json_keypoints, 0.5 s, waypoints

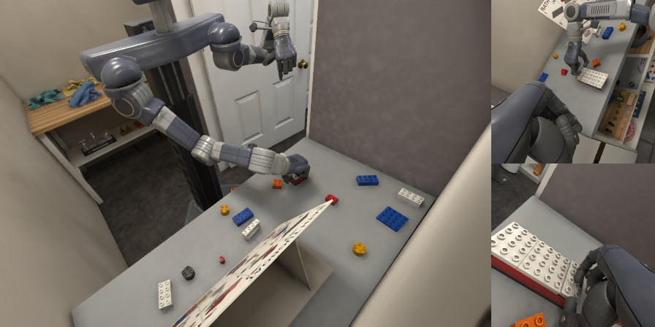R 527 79 29, 1 18 -98, 15 97 18, 12, tips 17 28 106, 17 65 108, 6 45 62, -10 43 56, -22 42 51. L 282 301 260, 1 0 -100, -77 64 0, 0, tips 21 -44 80, 17 -48 125, 6 -43 75, -10 -41 66, -23 -38 59. Base. Camera 876 -396 651, -59 44 -67, 69 72 -13
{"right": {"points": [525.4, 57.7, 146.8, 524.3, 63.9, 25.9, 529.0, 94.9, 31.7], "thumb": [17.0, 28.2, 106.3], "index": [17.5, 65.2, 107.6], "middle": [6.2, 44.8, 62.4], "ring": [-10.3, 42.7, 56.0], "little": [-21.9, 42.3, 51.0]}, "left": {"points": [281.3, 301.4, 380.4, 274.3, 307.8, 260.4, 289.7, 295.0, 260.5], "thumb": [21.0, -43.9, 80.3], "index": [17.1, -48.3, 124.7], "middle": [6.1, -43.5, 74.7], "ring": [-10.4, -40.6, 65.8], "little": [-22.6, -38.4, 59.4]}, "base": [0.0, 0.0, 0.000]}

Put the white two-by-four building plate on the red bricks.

{"right": {"points": [524.1, 61.2, 148.4, 525.2, 69.6, 28.3, 528.1, 89.1, 31.3], "thumb": [17.1, 34.0, 103.4], "index": [18.4, 59.1, 104.8], "ring": [-10.7, 43.2, 55.9], "little": [-21.3, 41.4, 51.7]}, "left": {"points": [281.7, 300.8, 380.5, 274.5, 307.8, 260.5, 289.7, 294.8, 260.5], "thumb": [21.8, -44.7, 80.7], "index": [16.9, -48.3, 125.0], "middle": [6.0, -43.2, 74.8], "ring": [-10.4, -40.4, 66.1], "little": [-22.5, -38.4, 59.3]}, "base": [-0.4, -0.3, 0.000]}
